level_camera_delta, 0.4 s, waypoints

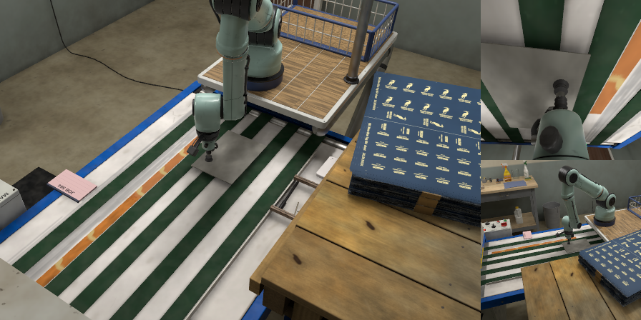R -76 982 1090, 0 100 0, -98 0 21, 0. Camera 995, 1 67 74, 100 -2 0

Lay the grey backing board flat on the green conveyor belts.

R502517505500499500500
